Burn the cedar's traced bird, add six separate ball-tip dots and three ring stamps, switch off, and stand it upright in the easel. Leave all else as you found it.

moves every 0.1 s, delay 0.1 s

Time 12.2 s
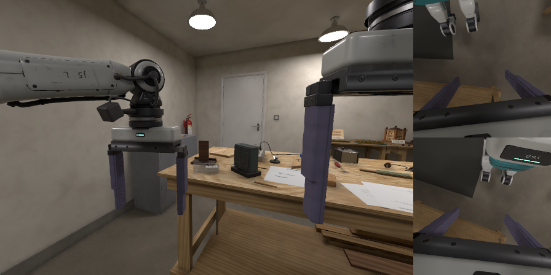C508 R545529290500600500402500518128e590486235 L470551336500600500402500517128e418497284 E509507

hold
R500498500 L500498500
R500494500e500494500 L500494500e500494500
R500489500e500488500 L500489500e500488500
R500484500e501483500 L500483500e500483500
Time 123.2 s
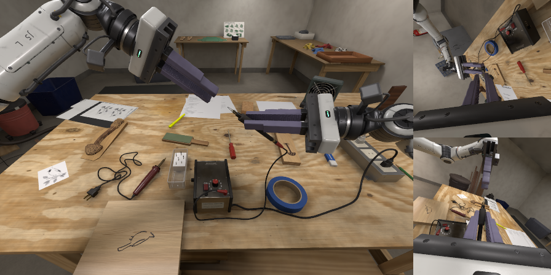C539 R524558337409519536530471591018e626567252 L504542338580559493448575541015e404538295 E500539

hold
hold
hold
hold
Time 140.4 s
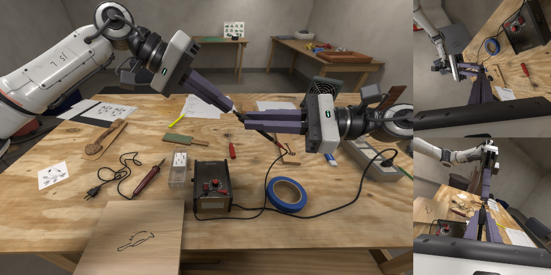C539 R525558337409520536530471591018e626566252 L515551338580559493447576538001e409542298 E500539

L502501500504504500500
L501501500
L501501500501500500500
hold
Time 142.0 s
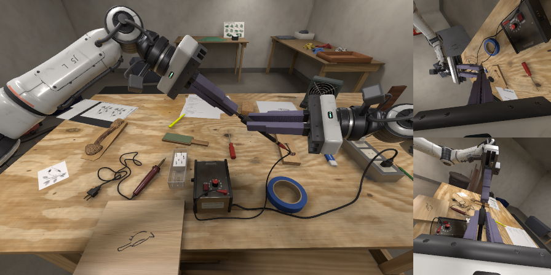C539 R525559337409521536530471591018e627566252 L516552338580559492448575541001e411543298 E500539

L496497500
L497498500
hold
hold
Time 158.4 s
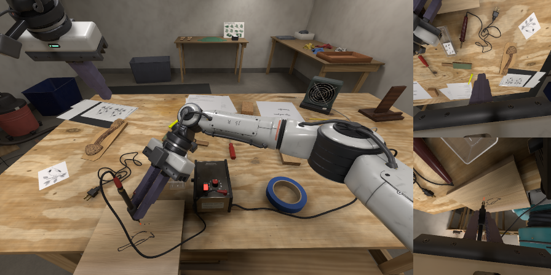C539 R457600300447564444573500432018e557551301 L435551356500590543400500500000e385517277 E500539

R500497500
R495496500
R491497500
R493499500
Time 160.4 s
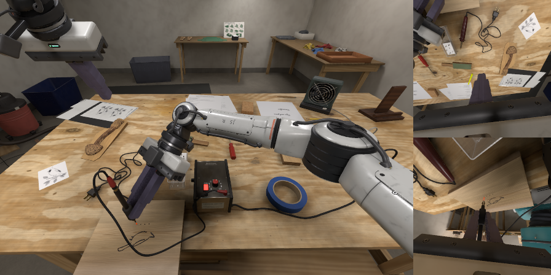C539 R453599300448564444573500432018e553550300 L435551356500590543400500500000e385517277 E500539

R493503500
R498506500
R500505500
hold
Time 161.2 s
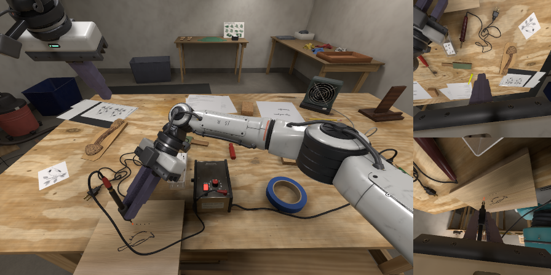C539 R451600301447564443573500432018e551551300 L435551356500590543400500500000e385517277 E500539

R500500500
R500497500
R495496500
R491498500
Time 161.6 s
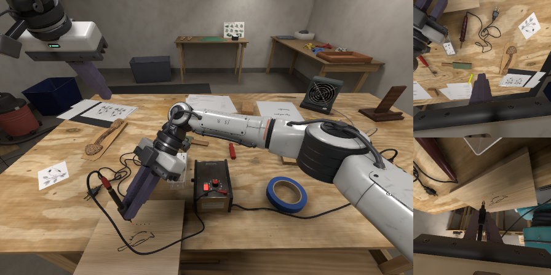C539 R451599301448564444573500432018e550550300 L435551356500590543400500500000e385517277 E500539

R493503500
R498506500
R500505500
hold
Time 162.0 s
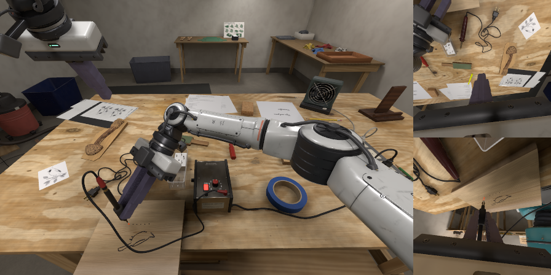C539 R449600301447564444573500432018e548551300 L435550356500590543400500500000e385517277 E500539

hold
hold
hold
hold
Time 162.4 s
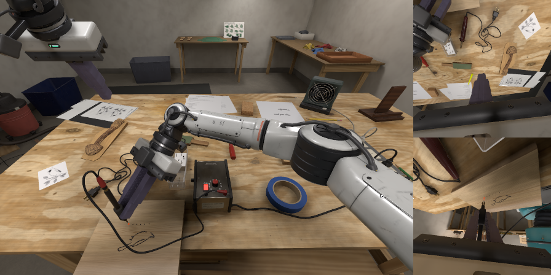C539 R449600301447564443573500432018e548551300 L435551356500590543400500500000e385517277 E500539

R500500500
R500497500
R500496499
hold
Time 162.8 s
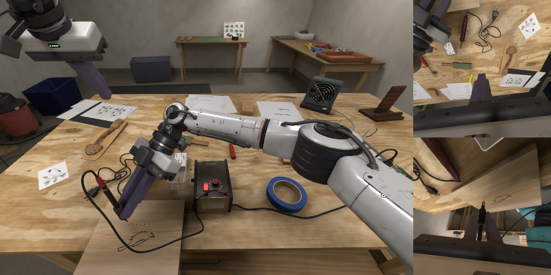C539 R449599300448564444573500432018e548550300 L435551356500590543400500500000e385517277 E500539

hold
hold
R502487501501500501500
R504474502503499503500
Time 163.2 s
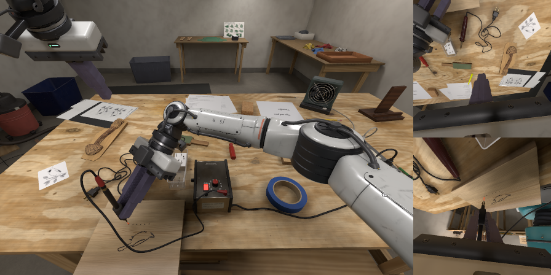C539 R449597300447564444573500432018e549549300 L435551356500590543400500500000e385517277 E500539

R509472505507496508500
R515477508512494513500
R520483511516493517500
R523488512519491519500
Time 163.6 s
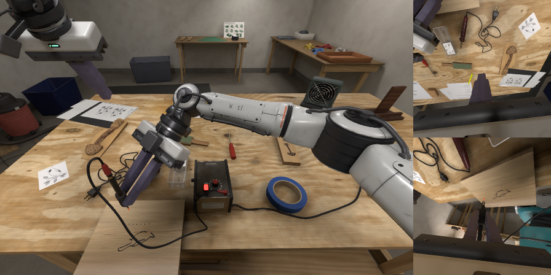C539 R455587304440564451576525440018e562545301 L435551356500590543400500500000e385517277 E500539

R524490512521490519500
R524490512522491518500
R525490512522492517500
R525491512523492517500
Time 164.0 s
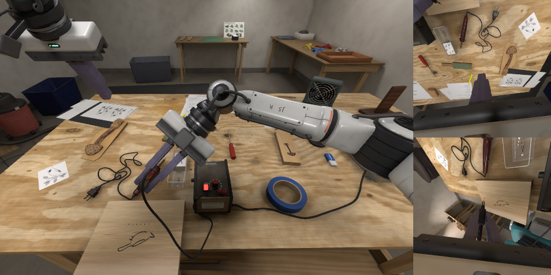C539 R468582310428560466569566469018e580549298 L435551356500590543400500500000e385517277 E500539

R525490513524492516500
R524490513525492514500 L502501499
R524490513526492513500 L513508492
R525490513526493513500 L527516485
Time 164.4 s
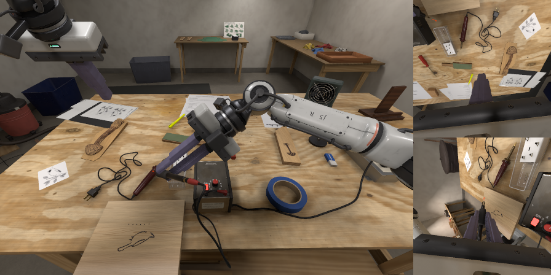C539 R477578314420556478556583503018e595553291 L437552354500590543400500500000e385518278 E500539

R525489512526494512500 L538522479e507499506
R525489512527494510500 L546527474
R525489513528494509500 L549529472
R525490513528495509500 L550530472
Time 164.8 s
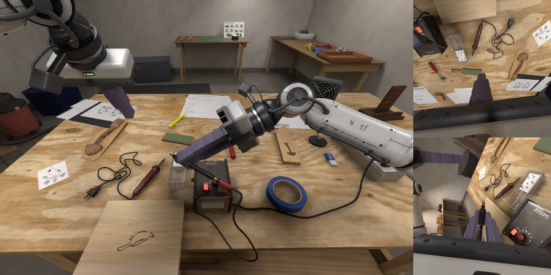C539 R489573320413549492542581542018e606557282 L456563343500590544400500500000e390517282 E500539

R526490513528495508500 L551530471
R526489513529496507500 L551530471
R525489513530497506500 L550530471e535499522
R525489513530497504500 L550530471e540501522
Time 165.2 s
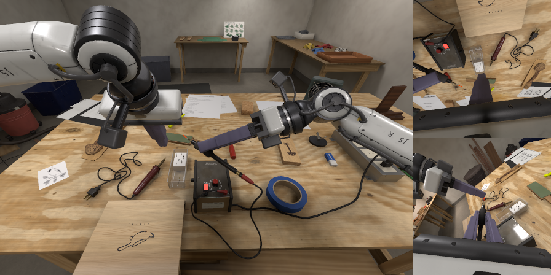C539 R501568326408539509530553579018e615562272 L481578329499590543400499500000e404518291 E500539

R526489513530498503500 L549531472e544504521
R526489513529499503500 L545532474
R526489512530499502500 L535533480
R526489512530500500500 L523533487
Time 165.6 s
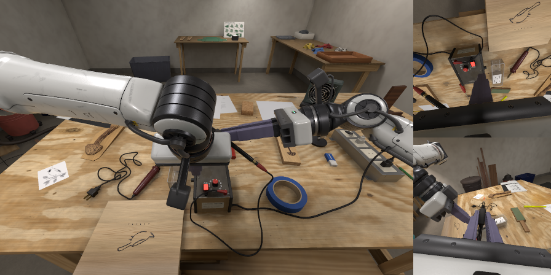C539 R512563331407531522528518594018e622564262 L497590319499590543400499500000e423520299 E500539

R525489513529501499500 L511525494
R524490512527501499500e510501481 L503514498
R520492509523501499500 L500508500
R516494508518501498500 L500508501
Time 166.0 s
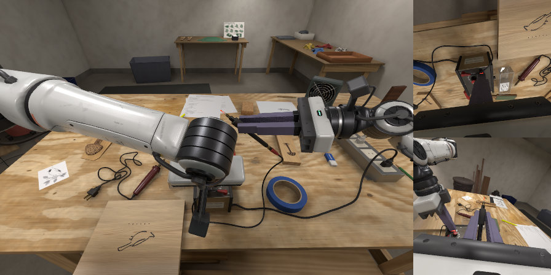C539 R522559336408521534530479593018e626565254 L500597317500590543400500500000e427524301 E500539

R508496505510501499500
R503499503 L500504502499501499500
L501489504498502497500
L501471507497505495500
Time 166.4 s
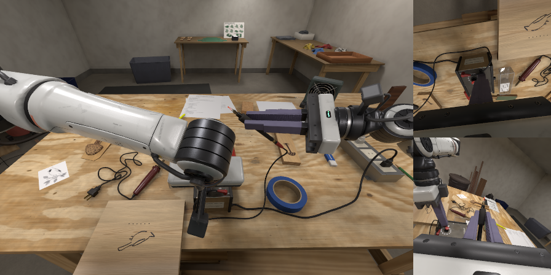C539 R525558337409519537530471591018e627565252 L500596317502591542400502501000e425524300 E500539

L502457512495509489500
L504453515493513483500
L504453519492516479500
L505454521492518477500
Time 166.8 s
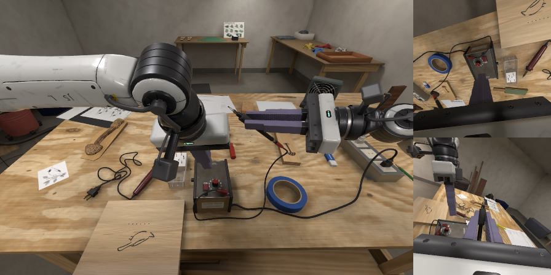C539 R525558337409519536530471591018e627565252 L502576324530591530405525518000e408524295 E500539

L505453521492518476500
L504452520493518476500
L503452520494517476500
L503455518495516477500
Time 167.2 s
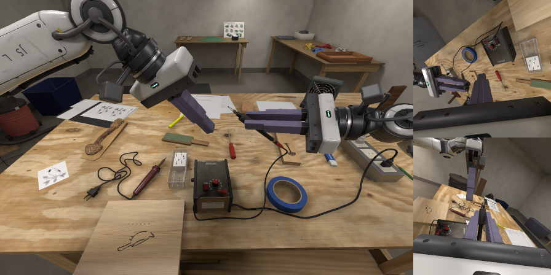C539 R525558337409519537530471591018e627565252 L503555333566575507428560535000e400533293 E500539

L503463514496513481500
L503473510497510486500
R500500500 L502486505499505493500
L500496502500501498500
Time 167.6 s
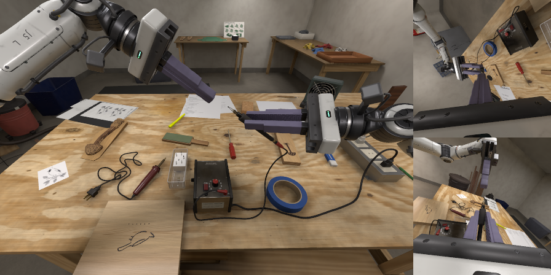C539 R525558337409519536530471591018e627565252 L504543337580559492448575541000e403537295 E500539

hold
hold
L501501500500500500515
hold
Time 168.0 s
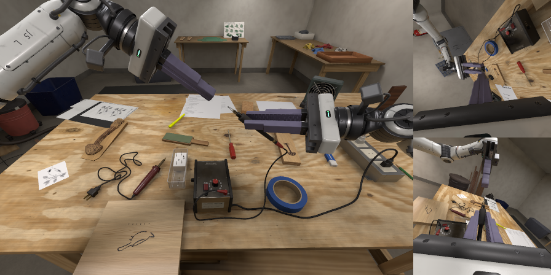C539 R524558337409519536530471591018e626565252 L504543338580559492449575541000e403537295 E500539

hold
hold
hold
hold
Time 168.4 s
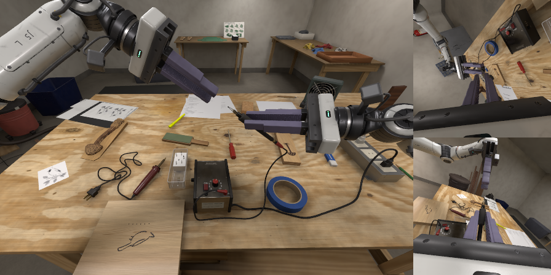C539 R524558337409519536530471591018e626565252 L504543338580559492449575541015e403537295 E500539

hold
hold
hold
hold
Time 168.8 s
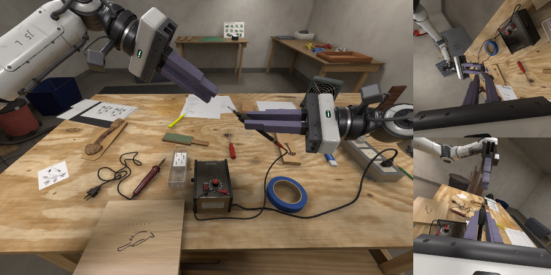C539 R524558337409519536530471591018e626565252 L504543338580559492449575541015e403537295 E500539

hold
hold
hold
hold
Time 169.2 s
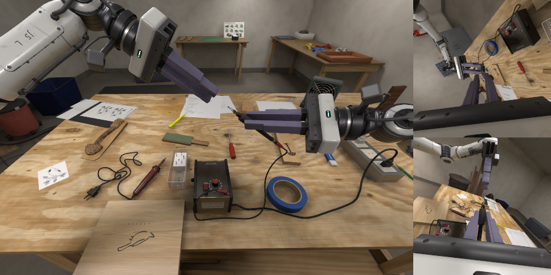C539 R524558337409519536530471591018e626565252 L504543338580559492449575541015e403537295 E500539

hold
hold
hold
hold
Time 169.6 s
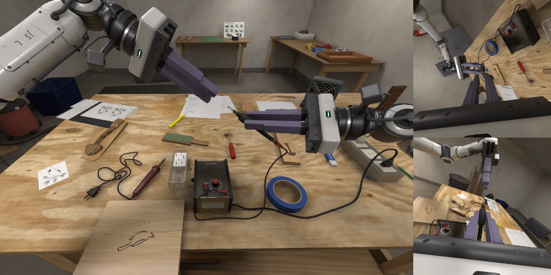C539 R524558337409519536530471591018e626565252 L504543338580559492449575541015e403537295 E500539

hold
hold
hold
hold
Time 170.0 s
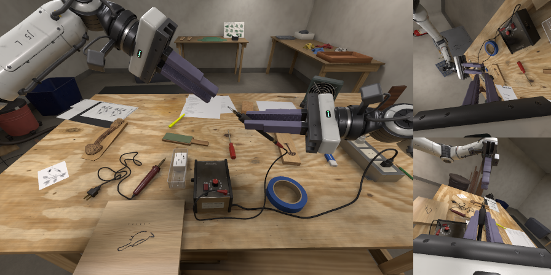C539 R524558337409519536530471591018e626565252 L504543338580559492449575541015e403537295 E500539

hold
hold
hold
hold
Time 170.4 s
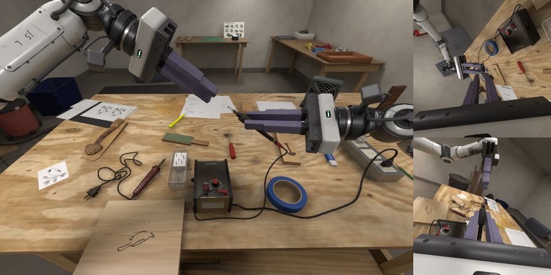C539 R524558337409519536530471591018e626565252 L504543338580559492449575541015e403537295 E500539

hold
hold
hold
hold
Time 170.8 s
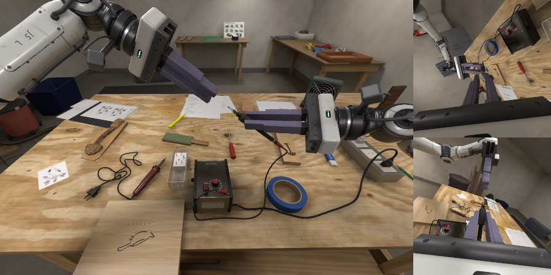C539 R524558337409519536530471591018e626565252 L504543338580559492449575541015e403537295 E500539

hold
hold
hold
hold
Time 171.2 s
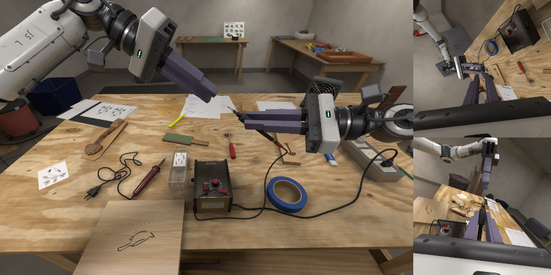C539 R524558337409519536530471591018e626565252 L504543338580559492449575541015e403537295 E500539

hold
hold
hold
hold
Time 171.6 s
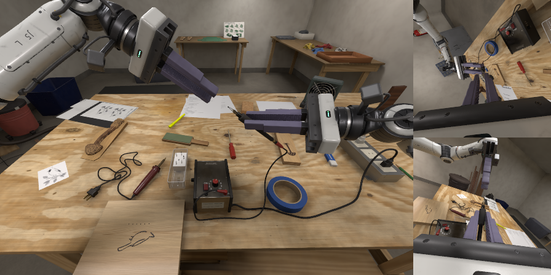C539 R524558337409519536530471591018e626565252 L504543338580559492449575541015e403537295 E500539

hold
hold
hold
hold
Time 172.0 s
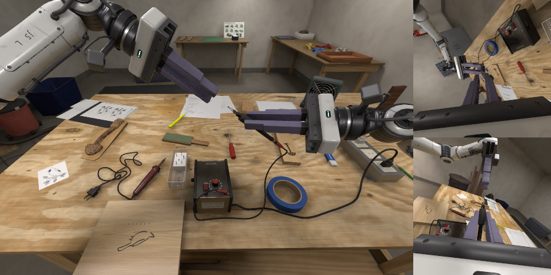C539 R524558337409519536530471591018e626565252 L504543338580559492449575541015e403537295 E500539

hold
hold
hold
hold
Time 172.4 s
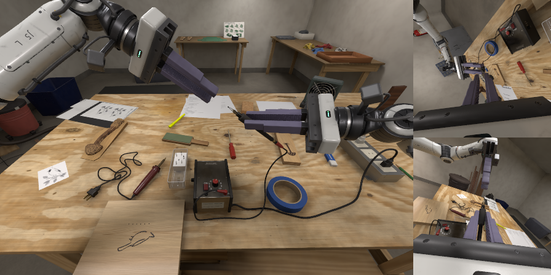C539 R524558337409519536530471591018e626565252 L504543338580559492449575541015e403537295 E500539

hold
hold
hold
hold
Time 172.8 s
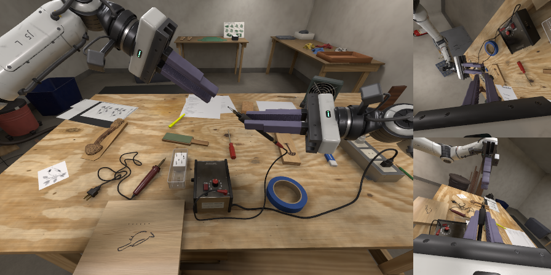C539 R524558337409519536530471591018e626565252 L504543338580559492449575541015e403537295 E500539

hold
hold
hold
hold
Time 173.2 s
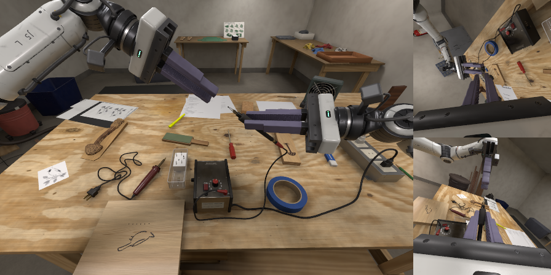C539 R524558337409519536530471591018e626565252 L504543338580559492449575541015e403537295 E500539

hold
hold
hold
hold
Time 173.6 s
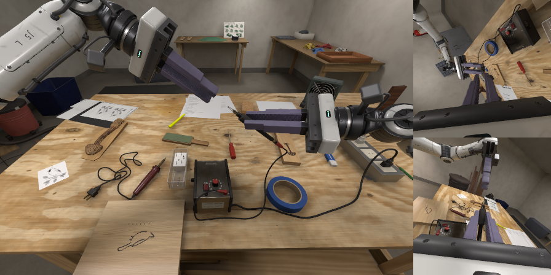C539 R524558337409519536530471591018e626565252 L504543338580559492449575541015e403537295 E500539

hold
hold
hold
hold
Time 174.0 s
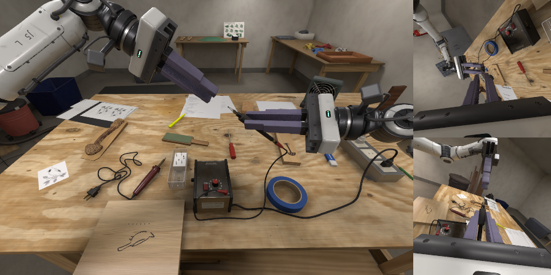C539 R524558337409519536530471591018e626565252 L504543338580559492449575541015e403537295 E500539

hold
hold
hold
hold
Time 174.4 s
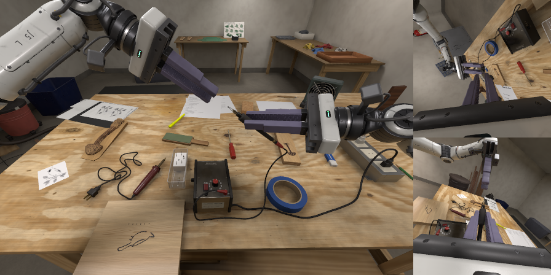C539 R524558337409519536530471591018e626565252 L504543338580559492449575541015e403537295 E500539

hold
hold
hold
hold
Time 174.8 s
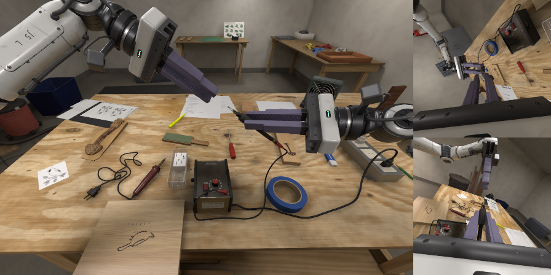C539 R524558337409519536530471591018e626565252 L504543338580559492449575541015e403537295 E500539

hold
hold
hold
hold
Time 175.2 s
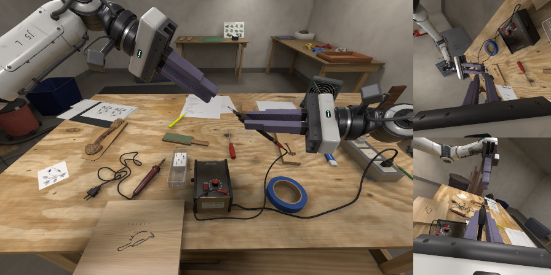C539 R524558337409519536530471591018e626565252 L504543338580559492449575541015e403537295 E500539

hold
hold
hold
hold
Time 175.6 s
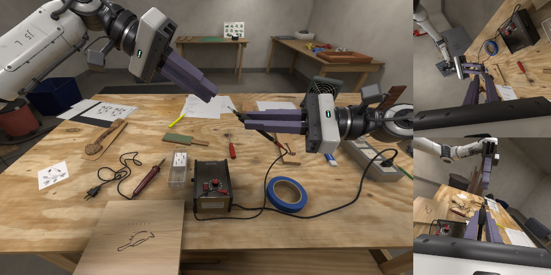C539 R524558337409519536530471591018e626565252 L504543338580559492449575541015e403537295 E500539

hold
hold
hold
hold
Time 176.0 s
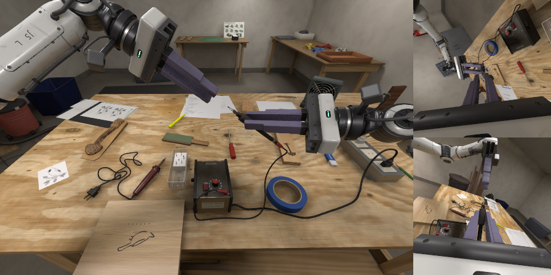C539 R524558337409519536530471591018e626565252 L504543338580559492449575541015e403537295 E500539

hold
hold
hold
hold
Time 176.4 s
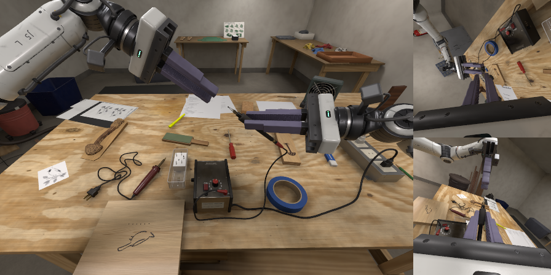C539 R524558337409519536530471591018e626565252 L504543338580559492449575541015e403537295 E500539

hold
hold
hold
hold
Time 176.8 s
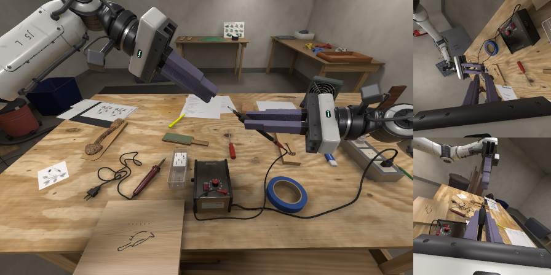C539 R524558337409519536530471591018e626565252 L504543338580559492449575541015e403537295 E500539

hold
hold
hold
hold
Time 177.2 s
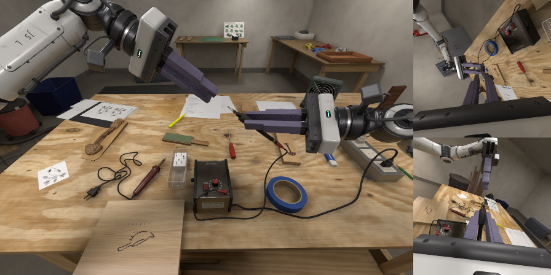C539 R524558337409519536530471591018e626565252 L504543338580559492449575541015e403537295 E500539

hold
hold
hold
hold
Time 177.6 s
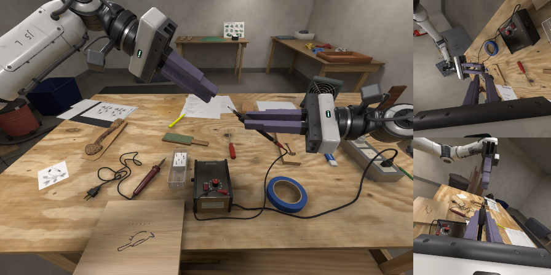C539 R524558337409519536530471591018e626565252 L504543338580559492449575541015e403537295 E500539

hold
hold
hold
hold
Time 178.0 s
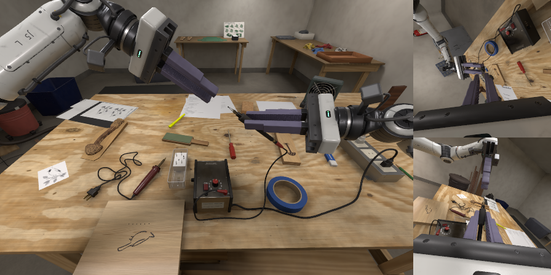C539 R524558337409519536530471591018e626565252 L504543338580559492449575541015e403537295 E500539

hold
hold
hold
hold
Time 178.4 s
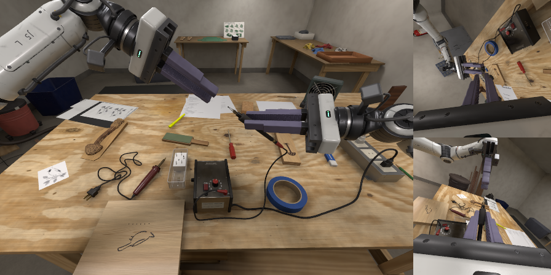C539 R524558337409519536530471591018e626565252 L504543338580559492449575541015e403537295 E500539

hold
hold
hold
hold
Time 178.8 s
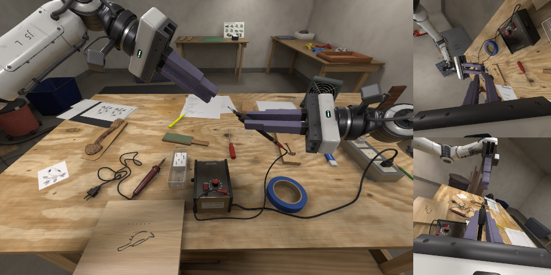C539 R524558337409519536530471591018e626565252 L504543338580559492449575541015e403537295 E500539

hold
hold
hold
hold
